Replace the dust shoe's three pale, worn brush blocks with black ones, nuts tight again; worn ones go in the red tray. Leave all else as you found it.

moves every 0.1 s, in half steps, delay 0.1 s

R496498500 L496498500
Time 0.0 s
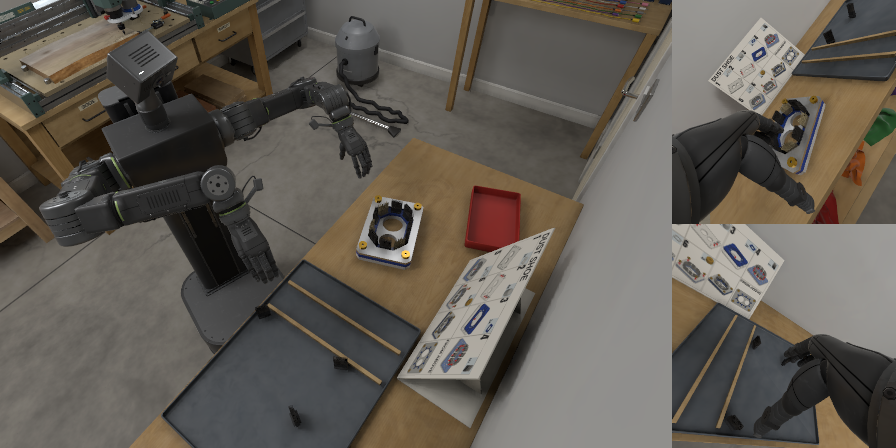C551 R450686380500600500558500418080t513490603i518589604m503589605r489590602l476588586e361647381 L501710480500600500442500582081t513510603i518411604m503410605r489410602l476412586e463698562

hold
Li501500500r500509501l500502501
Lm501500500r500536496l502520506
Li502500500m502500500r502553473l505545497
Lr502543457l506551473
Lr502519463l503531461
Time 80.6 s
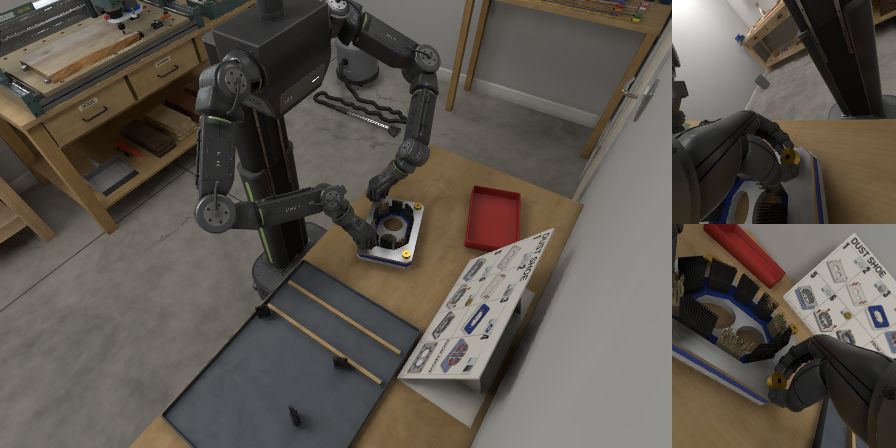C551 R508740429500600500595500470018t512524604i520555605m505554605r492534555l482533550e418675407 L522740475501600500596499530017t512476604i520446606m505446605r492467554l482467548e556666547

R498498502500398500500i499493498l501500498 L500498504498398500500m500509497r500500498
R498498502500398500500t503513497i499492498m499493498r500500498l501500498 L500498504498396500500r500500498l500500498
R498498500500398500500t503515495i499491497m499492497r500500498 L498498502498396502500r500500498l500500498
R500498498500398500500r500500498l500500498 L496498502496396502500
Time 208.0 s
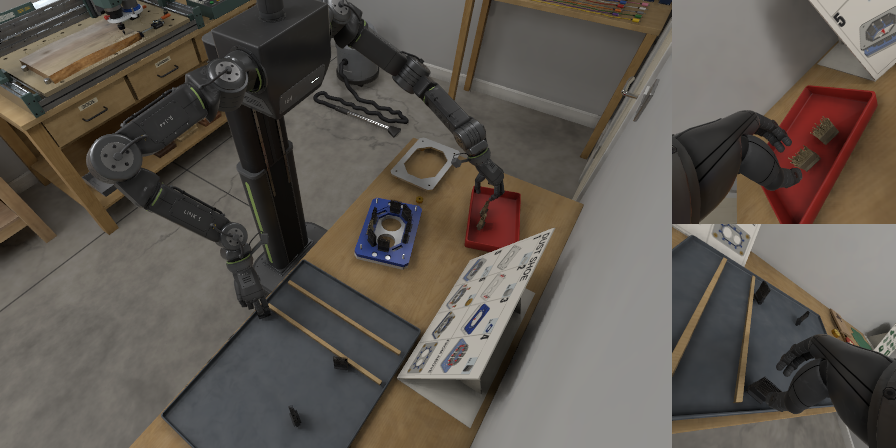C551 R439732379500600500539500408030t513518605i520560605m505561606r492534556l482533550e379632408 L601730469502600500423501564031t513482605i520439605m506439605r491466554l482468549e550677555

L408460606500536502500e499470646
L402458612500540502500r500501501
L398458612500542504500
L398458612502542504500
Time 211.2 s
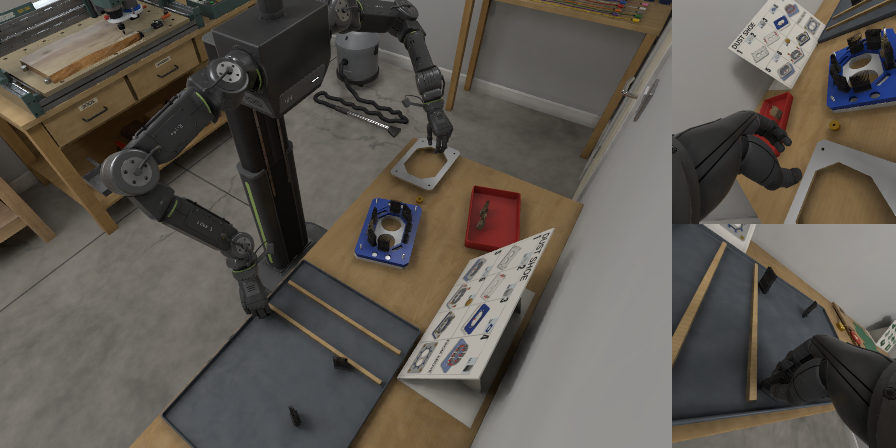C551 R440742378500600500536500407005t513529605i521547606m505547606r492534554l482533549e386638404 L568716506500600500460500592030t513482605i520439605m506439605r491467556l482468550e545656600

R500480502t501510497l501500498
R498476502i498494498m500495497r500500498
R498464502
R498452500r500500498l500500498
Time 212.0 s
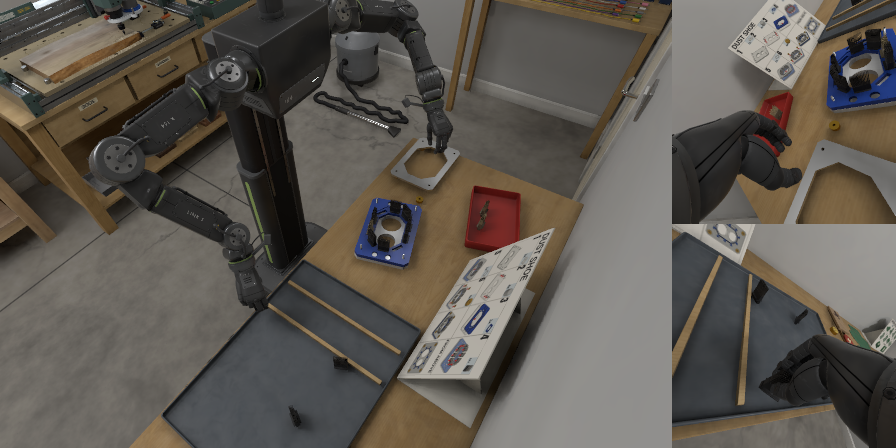C551 R440731379500600500536500407005t513529605i520547606m506547605r492533550l482533545e380632408 L568716506500600500460500592030t513482605i520439605m506439605r491467556l482468550e545656600

hold
Rr500501499l500501499
hold
hold
R500514502
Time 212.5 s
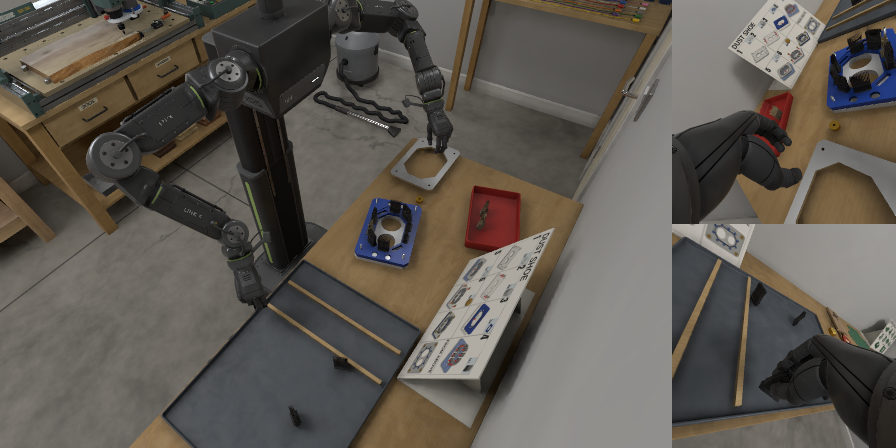C551 R440730378500600500536500407005t513529605i520547606m506547605r492534548l482534543e379632408 L568716506500600500460500592030t513482605i520439605m506439605r491467556l482468550e545656600

R500532502r500501499l500501500
R500550502
R500556500
R498548502
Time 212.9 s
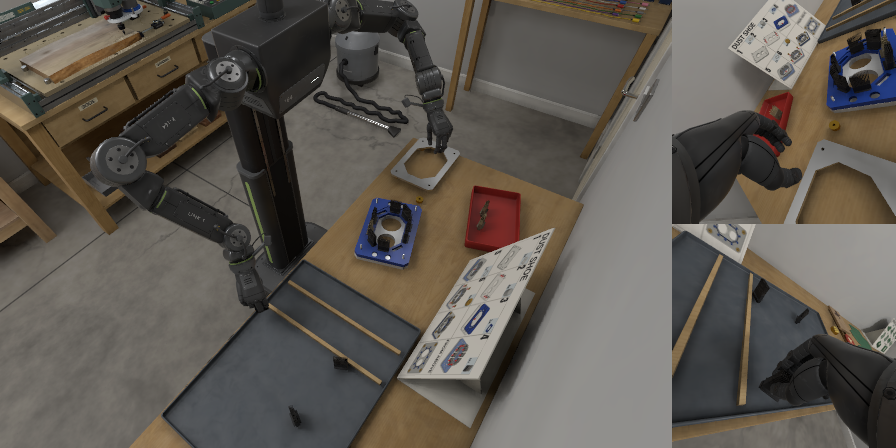C551 R440736378500600500536500407005t513529605i520547606m506547605r492535547l482535543e383635406 L568716506500600500460500592030t513482605i520439605m506439605r491467556l482468550e545656600

R498536502
R498526502
R498520502
hold
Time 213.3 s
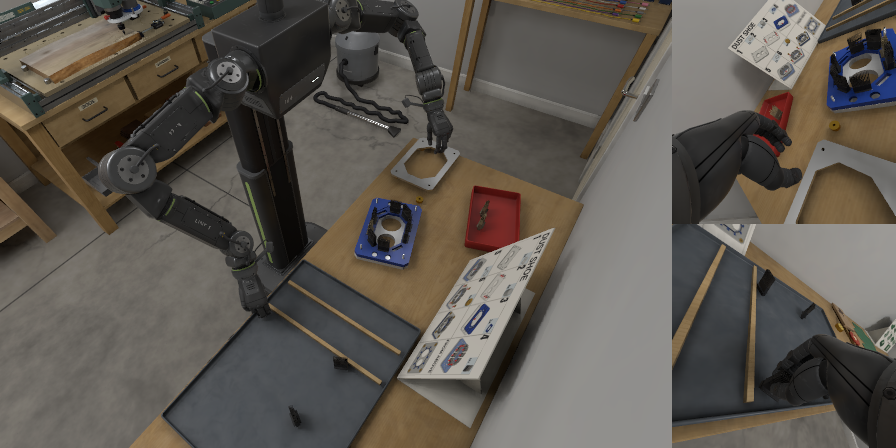C551 R440742378500600500536500407005t513529605i520547606m506547605r492535547l482535543e386638404 L568716506500600500460500592030t513482605i520439605m506439605r491467556l482468550e545656600

hold
hold
hold
hold
Rt501505498i500497499m500498499
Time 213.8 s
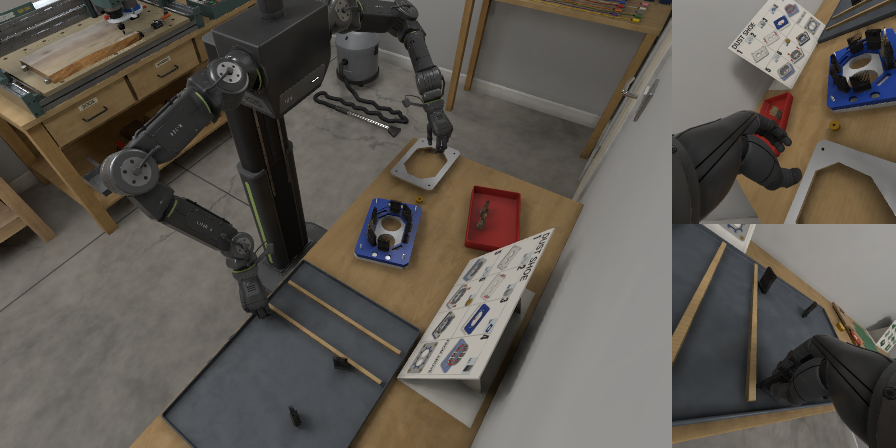C551 R440742378500600500536500407005t513529605i520547606m506547605r492535547l482535543e386638404 L568716506500600500460500592030t513482605i520439605m506439605r491467556l482468550e545656600

Rt501500500i500499500m500499500
Rt500499500i500501500m500501500
Rt500499500i499502500m500502500
R500490502t500498500i499503500m500503500
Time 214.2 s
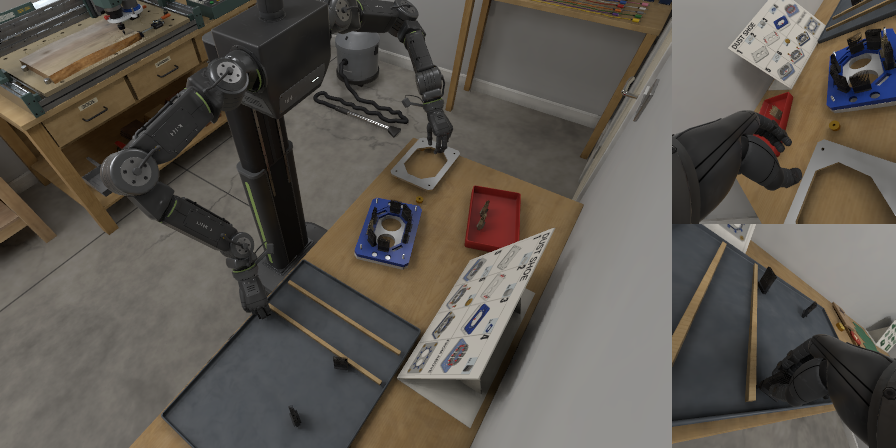C551 R440742378500600500536500407008t513527605i520548606m506549605r492535547l482535543e386638404 L568716506500600500460500592030t513482605i520439605m506439605r491467556l482468550e545656600

R498482502t500498500i500503500m500503500
R498470502t500493500i500509500m500508500r500499503l500498502
R498462502t500490500i500512500m500511500l500499502
R498454502t500492500i500510499r500498504l501499504
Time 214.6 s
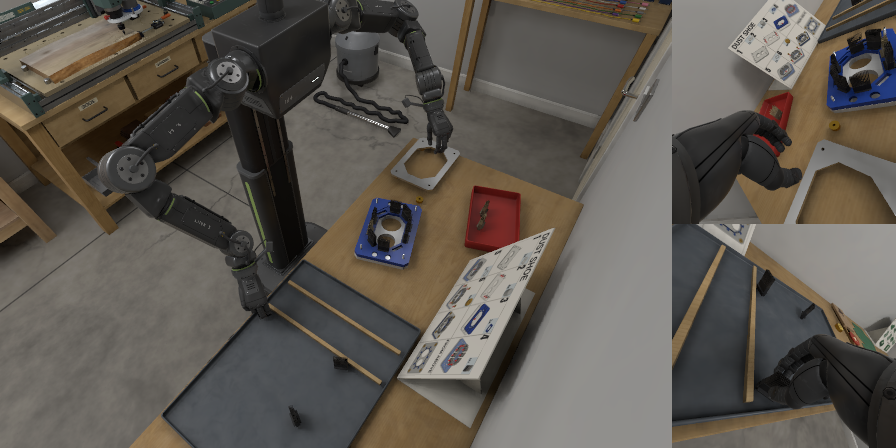C551 R440739378500600500536500407023t513521605i520557606m506557605r492534550l482534545e384636405 L568716506500600500460500592030t513482605i520439605m506439605r491467556l482468550e545656600

R498450502t500501500i500499499m499500500r500500505l500500503
R492460498t500500499i500500499m500501500r500500504
R488474496m500501500l500500501
R488488496r500500502l501499503
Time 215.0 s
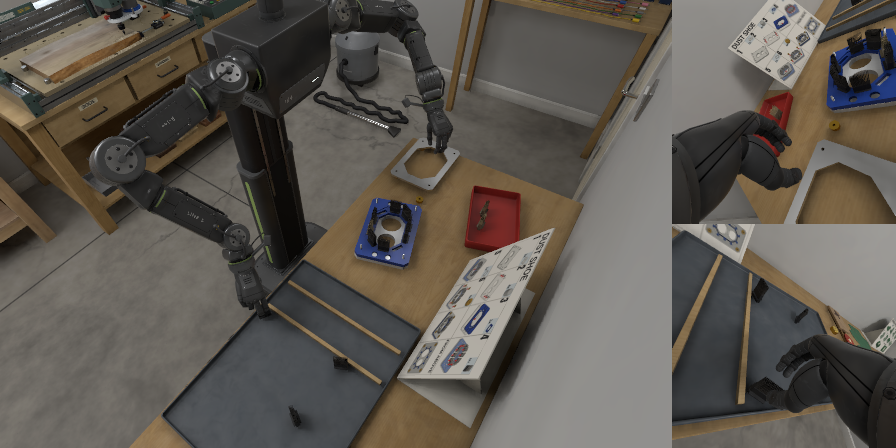C551 R439733378500600500536500407028t513519604i520559605m505560605r492534554l482534548e380633407 L568716506500600500460500592030t513482605i520439605m506439605r491467556l482468550e545656600

hold
hold
hold
hold
R500512502
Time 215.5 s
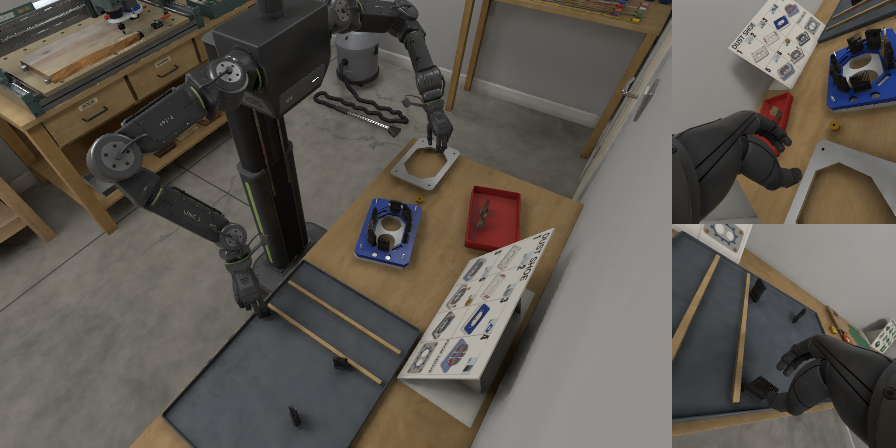C551 R438732378500600500536500407030t513518604i520560605m506561605r492534556l482533550e380632408 L568716506500600500460500592030t513482605i520439605m506439605r491467556l482468550e545656600

R500526502498498500500
R500538502498496500500
R500542502500494500500
R500542504500494500500
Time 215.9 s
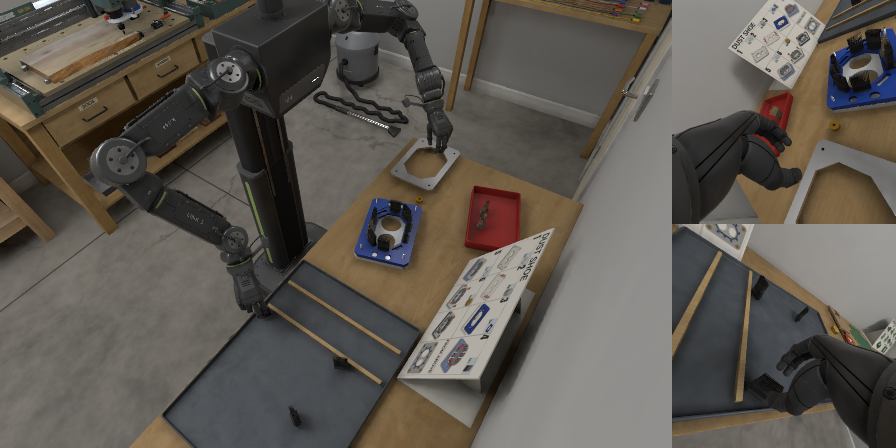C551 R439737378500600500538500407030t513518604i520560605m506561605r492534556l482533550e382635406 L568716506500600500460500592030t513482605i520439605m506439605r491467556l482468550e545656600

R500540502t500502501i500499501m500497500
R500528504t500504501i500496501m500495500
R500516502500498500500t500504500i500496500m500495500
Rt500505500i500493500m500495500
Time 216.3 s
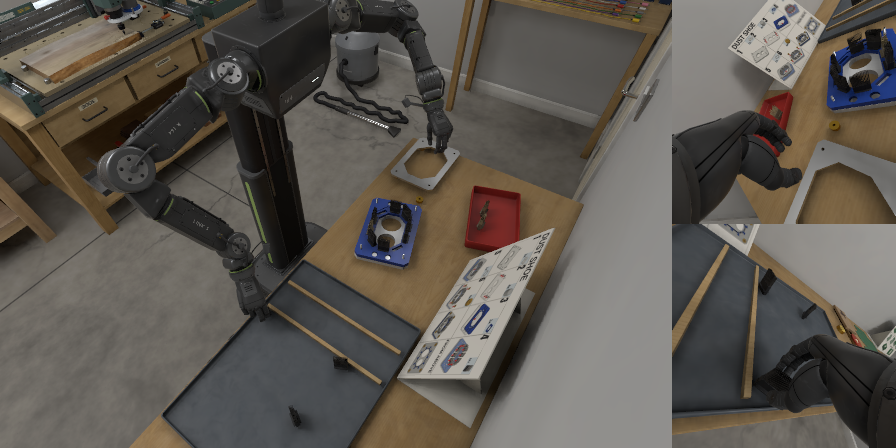C551 R439742378500600500539500408023t513521605i520557606m506557605r492534556l482533550e385637404 L568716506500600500460500592030t513482605i520439605m506439605r491467556l482468550e545656600

Rt500505500i500494500m500495500
Ri500494500m500494500
Rt499505500i500493500m500494500
Rt499505500i500494500m500494500
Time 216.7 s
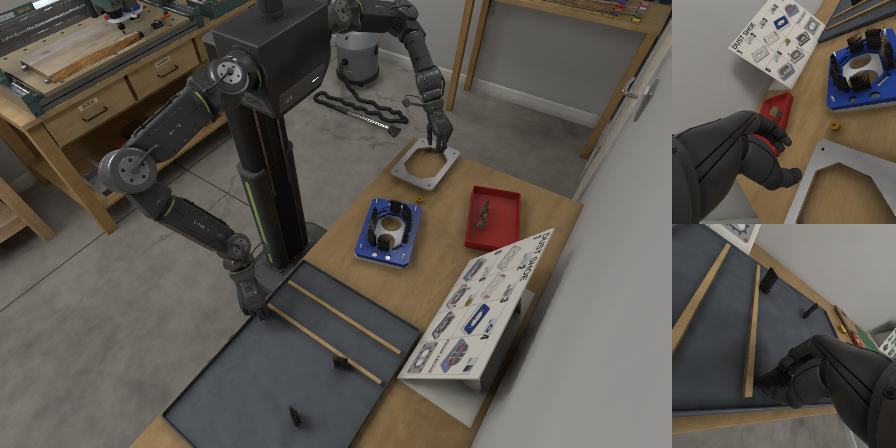C551 R439742378500600500540500408010t513527605i520550606m506550606r492534556l482533550e385638404 L568716506500600500460500592030t513482605i520439605m506439605r491467556l482468550e545656600

Rt500505500i500493500m500494500
Rt500501500i500496500
Rt501506498i499496498m500498498r500500499l500500499
R498494502t501512496i499495497m499497497r500500497l500500498
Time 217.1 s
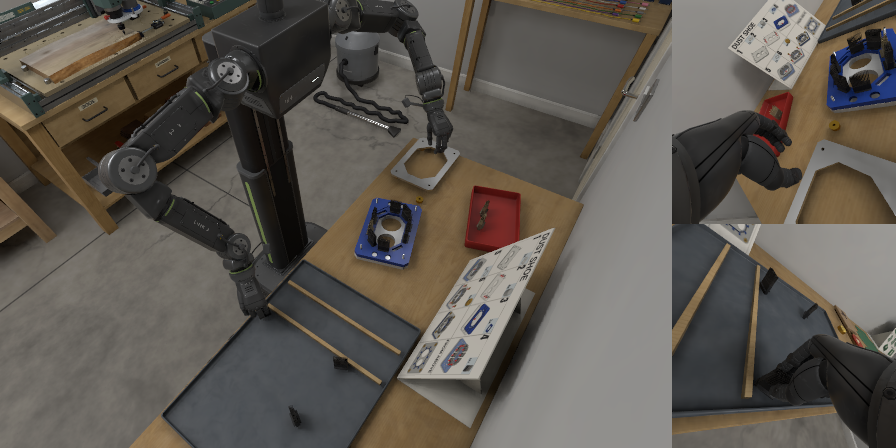C551 R439742378500600500540500408006t512527605i520545606m506546606r492534556l482533550e385637404 L568716506500600500460500592030t513482605i520439605m506439605r491467556l482468550e545656600

R498486502i499497498
R498480502i500498498r500500497l501500498
R498474502i500498498m500496498l501500498
R500464502t503511497i500498498r500500498
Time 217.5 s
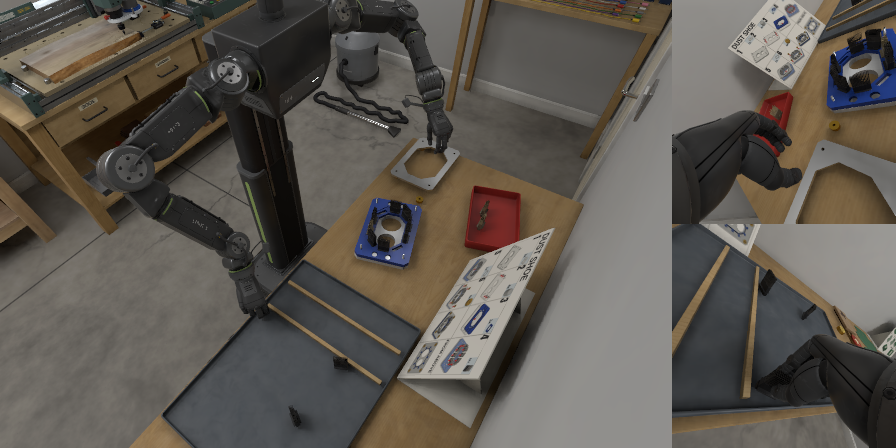C551 R439740378500600500540500408005t511528605i520544606m505547605r492534552l483533547e384636405 L568716506500600500460500592030t513482605i520439605m506439605r491467556l482468550e545656600

R500452502i499498498r500500498l500500498
R498446502
R500446502i499498498r499500498l500500498
R500460502
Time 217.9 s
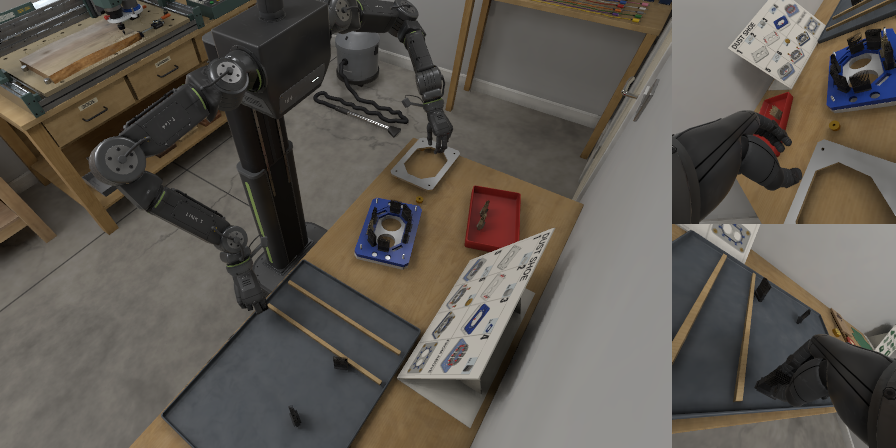C551 R439733378500600500540500408005t511528605i520544606m506547605r492534550l483533545e380632408 L568716506500600500460500592030t513482605i520439605m506439605r491467556l482468550e545656600

hold
R498490502i500498498r500501498l500501499
hold
hold
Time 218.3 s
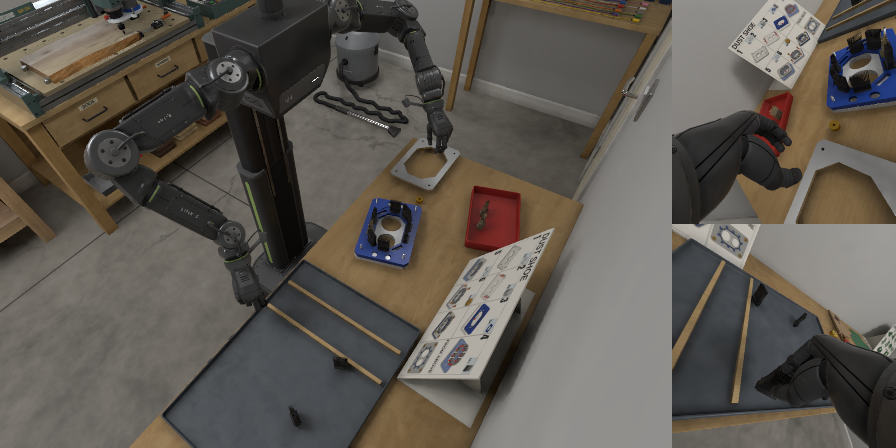C551 R439730378500600500540500408005t512528605i520544606m506547605r492534548l482534544e379631409 L568716506500600500460500592030t513482605i520439605m506439605r491467556l482468550e545656600

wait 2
R516484512t504511497i499498498r500501499l500501499
R536472521
R571462539
R599464554
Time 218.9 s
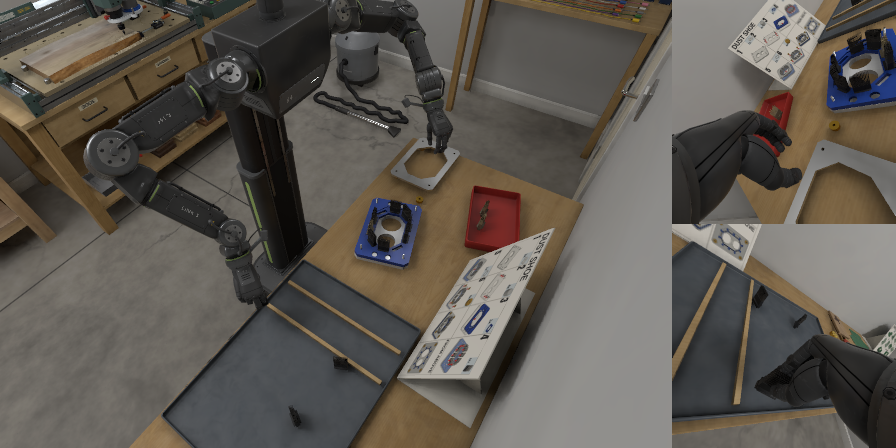C551 R442728379500600500540500408005t512528605i520544606m505546605r492535547l482535543e379631408 L568716506500600500460500592030t513482605i520439605m506439605r491467556l482468550e545656600

R625474570500502498500i499498498m500497499r500501500
R639484577500504498500
R650492581
R652496583500504498500e637572447
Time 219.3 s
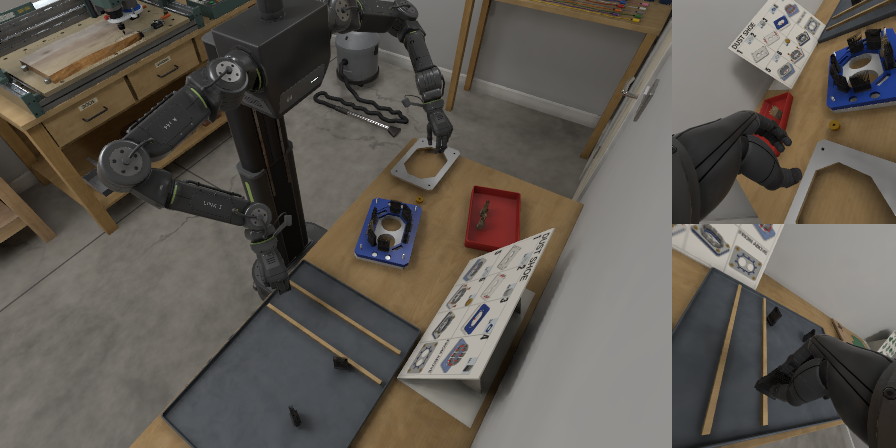C551 R460724389501600500538499408005t512528605i519544606m506546605r492536547l482535543e391639401 L568716506500600500460500592030t513482605i520439605m506439605r491467556l482468550e545656600

R652498585e651568455
R652496585502504498500e665562467
R650498587e692526472
R646498583502504498500e718482482
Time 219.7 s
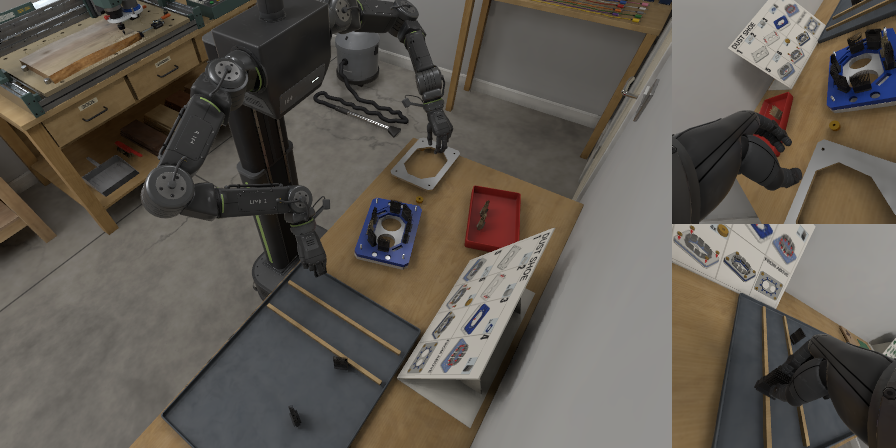C551 R484724402501600500536500407005t512528605i519544606m506546605r492536547l482535543e415649395 L568716506500600500460500592030t513482605i520439605m506439605r491467556l482468550e545656600

R646496579e732450500
R645494575498504500500e724444522
R645492575498504500500e707456546
R646494579e695458568
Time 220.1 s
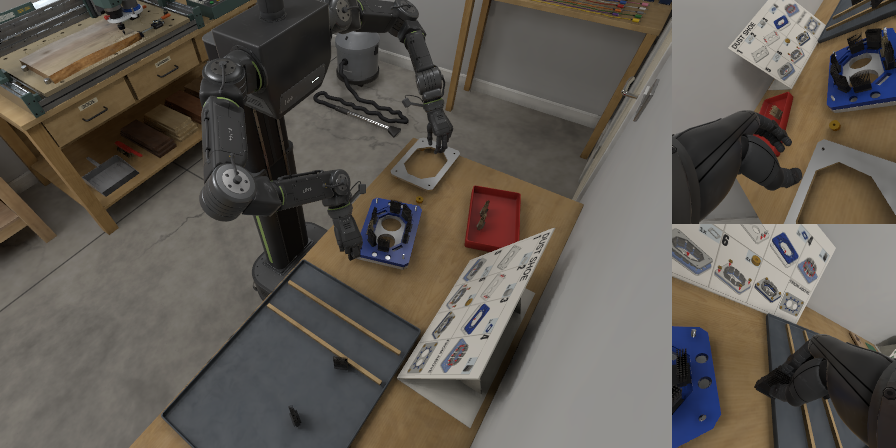C551 R507724415502600501535500406005t512528605i519544606m506546605r492536547l482535543e450642396 L568716506500600500460500592030t513482605i520439605m506439605r491467556l482468550e545656600

R633494573500504498500e672456579
R617494566e644456581
R589494550e605470570
R563496535500502498500e571484553
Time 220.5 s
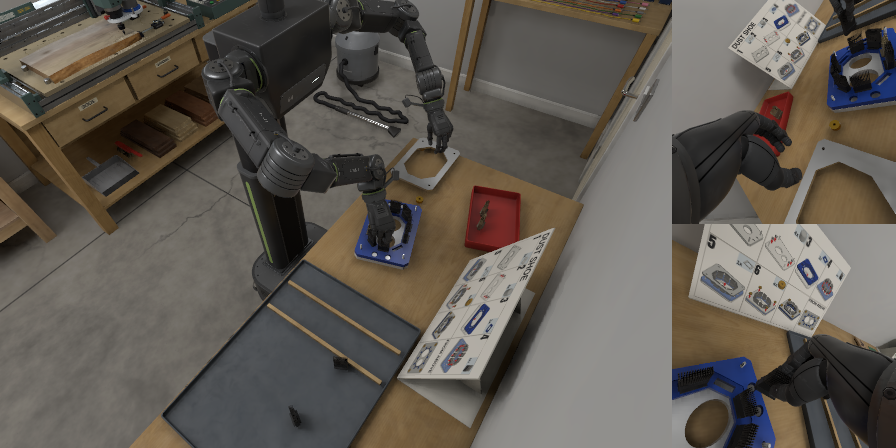C551 R528724426502600501533500405005t513528605i519544606m506546605r492536547l482535543e473636408 L568716507500600500460500592030t513482605i520439605m506439605r491467556l482468550e545655600

R534498521e539496531
R516498510
hold
hold
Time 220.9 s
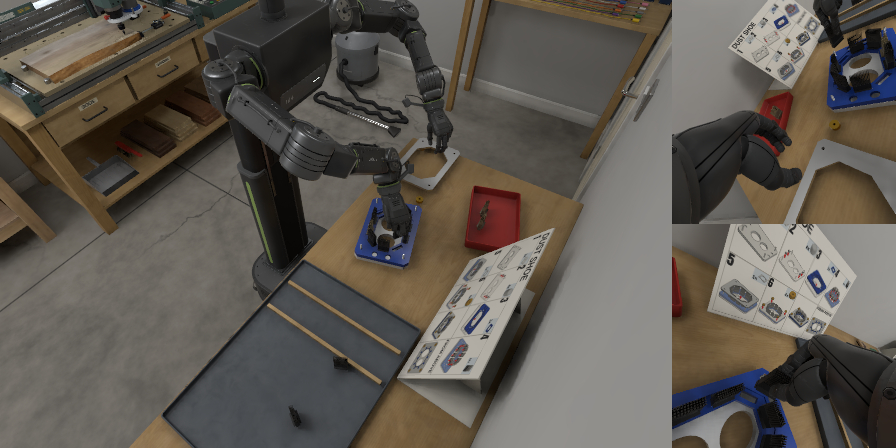C551 R534724429503600501532500405005t513528605i519544606m506546605r492536547l482535543e478635412 L568716507500600499460500592030t513482605i520439605m506439605r491467556l482468550e545655600

hold
Rt502512496i500498498m499498499
hold
R496498498
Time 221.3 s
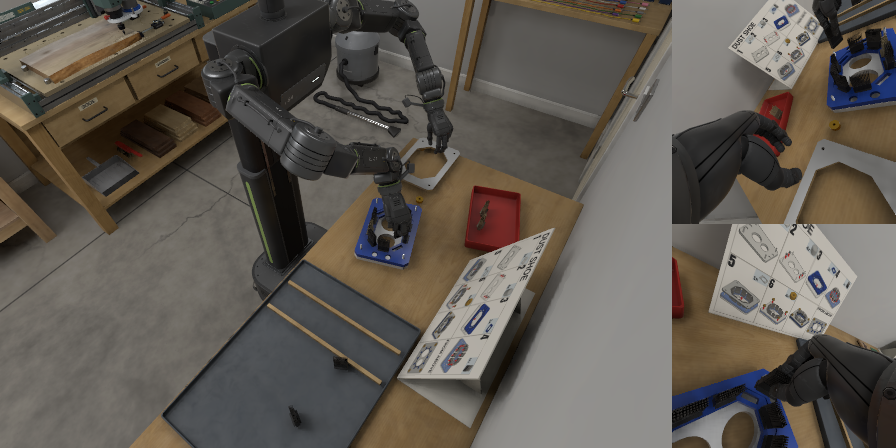C551 R534724429503600501532500405005t512528605i519544606m505547605r492536547l482535543e478635412 L568716507500600499460500592030t513482605i520439605m506439605r491467556l482468550e545655600

R494498496
hold
hold
hold
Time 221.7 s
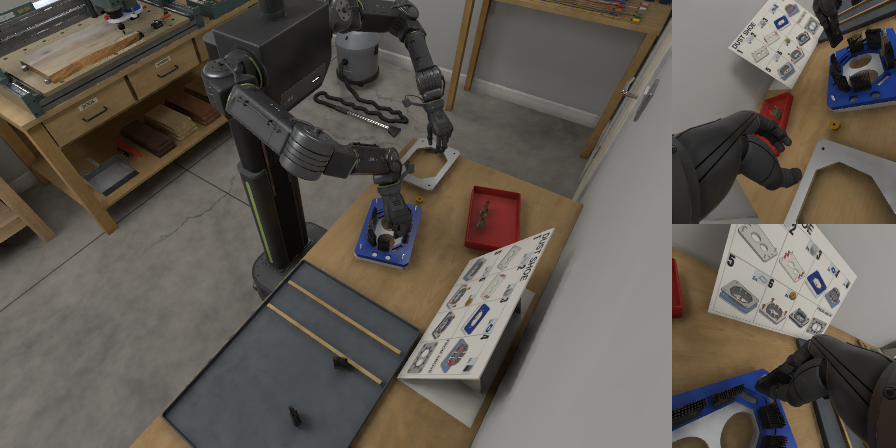C551 R534723429503600501532500405005t512528605i520544606m505547605r492536547l482535543e478635412 L568716507500600499460500592030t513482605i520439605m506439605r491467556l482468550e545655600

hold
R498506500500498500500
R498512500
R496522500500496498500
R496528498
R496538498i500497498
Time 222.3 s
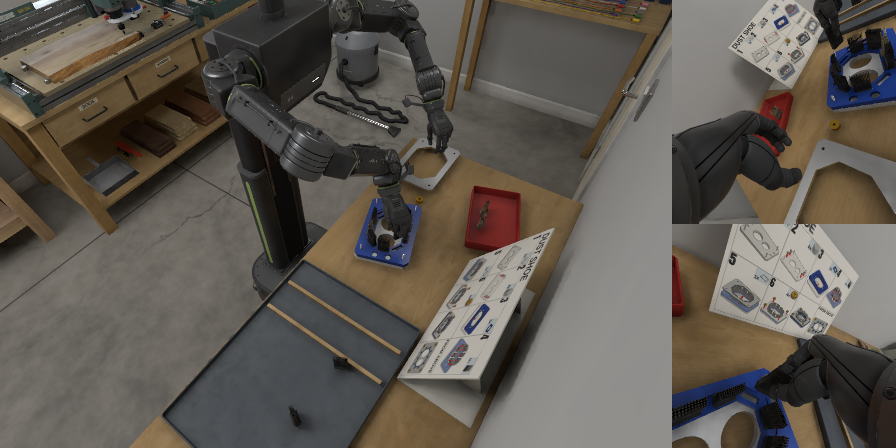C551 R534726429503600501533500406005t512528605i520544606m505547605r492536547l482535543e478637412 L568716507500600499460500592030t513482605i520439605m506439605r491467556l482468550e545655600

R496544498
R498548500
R498546500
R496534500e506520510
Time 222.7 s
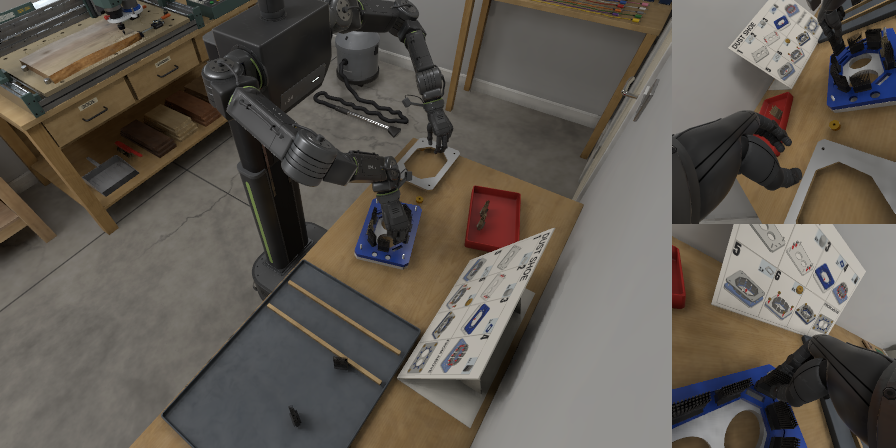C551 R534732429503600501534500406005t512528605i520544606m505547605r492536547l482535543e478643413 L568716507500600499460500592030t513482605i520439605m506439605r491467556l482468550e545655600

hold
hold
R498500500
hold
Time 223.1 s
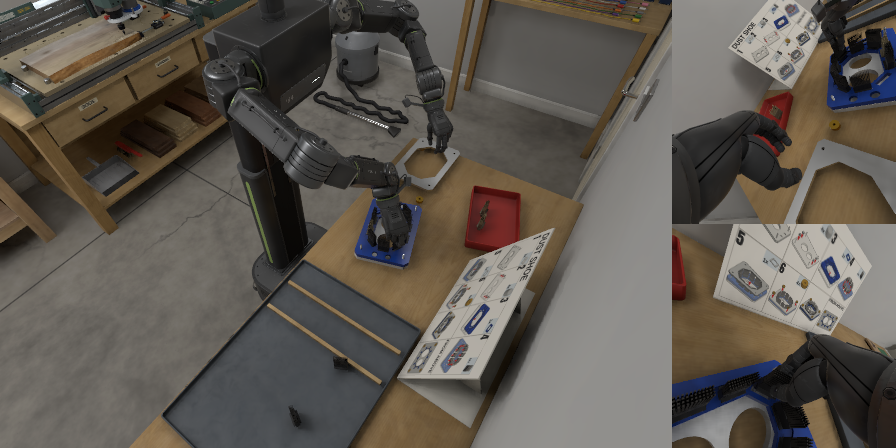C551 R534736429504600501534500406005t512528605i520544606m505547605r492536547l482535543e479644414 L568716507500600499460500592030t513482605i520439605m506439605r491467556l482468550e545656600

hold
R498502498502502500500i499497498
R498504498
R498508498504502500500
R496508500502502500500
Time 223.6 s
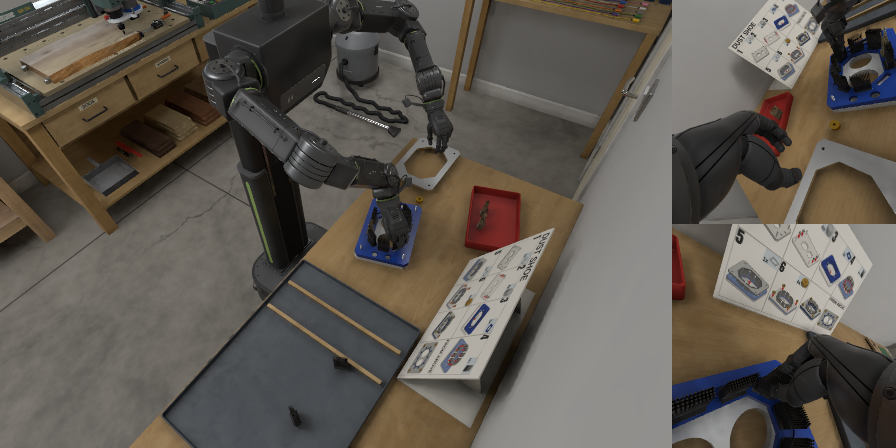C551 R534736429504600502533500406005t512528605i520544606m505547605r492536547l482535543e479644414 L568716507500600499460500592030t513482605i520439605m506439605r491467556l482468550e545656600

R496510500
R496510500
R498510500
R498510500
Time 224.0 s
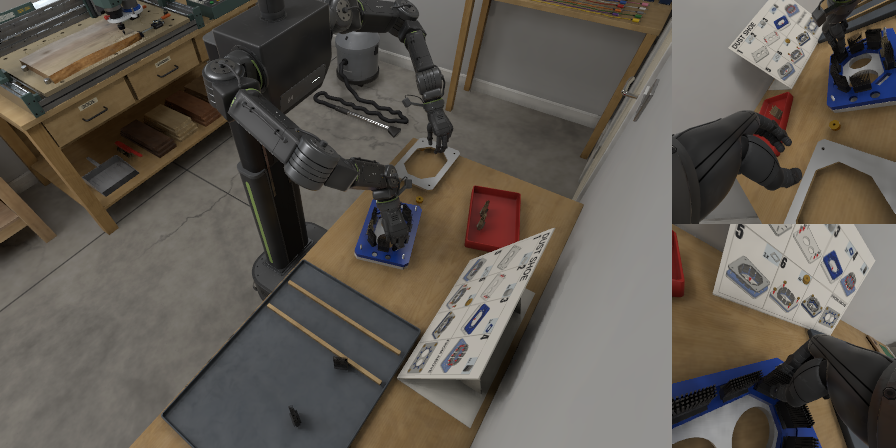C551 R534738429503600502533501405005t512528605i520544606m505547605r492536547l482535543e479645414 L568716507500600499460500592030t513482605i520439605m506439605r491467556l482468550e545656600

hold
Ri499497498
hold
hold
R498504500
